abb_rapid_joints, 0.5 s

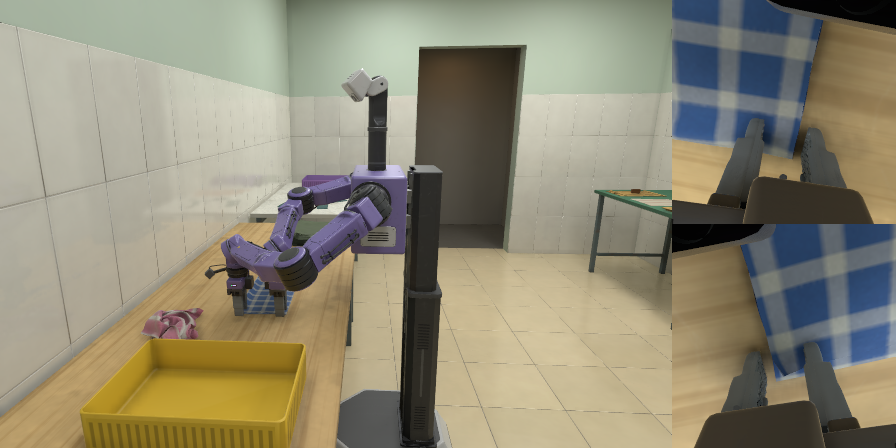R joints 80 -18 74 71 -67 -94 119, 353 178 14, 0 -7 -100, 1 -100 7, 33. L joints 54 47 110 101 -81 -101 -97, 485 181 14, 0 -7 -100, -1 100 -7, 33. Torso joints 732. Base. Camera 69 1448 616, 8 -97 -24, -100 -8 -1
T_ROB_R: MoveAbsJ [80.0,-18.1,73.6,71.2,-66.8,-94.2,119.0], vmax, fine, tool0;
T_ROB_R: g_MoveTo 32.7;
T_ROB_L: MoveAbsJ [54.5,46.9,109.6,101.4,-80.5,-101.2,-97.4], vmax, fine, tool0;
T_ROB_L: g_MoveTo 32.8;
Set_torso [732.4];
Set_base [0.0,0.0,0.0];

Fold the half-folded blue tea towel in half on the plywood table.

T_ROB_R: MoveAbsJ [80.0,-18.1,73.4,71.4,-66.8,-94.0,119.0], vmax, fine, tool0;
T_ROB_R: g_MoveTo 29.8;
T_ROB_L: MoveAbsJ [54.3,46.9,109.5,101.4,-80.8,-100.8,-97.4], vmax, fine, tool0;
T_ROB_L: g_MoveTo 29.7;
